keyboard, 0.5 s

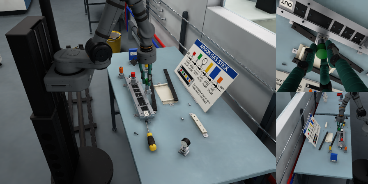R 53 714 1074, 5 100 1, -99 5 14, 26. Base. Camera 846, 0 59 81, 100 0 0

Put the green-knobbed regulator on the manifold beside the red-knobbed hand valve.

> a65 r2 w86 i1 e5 l1 x26
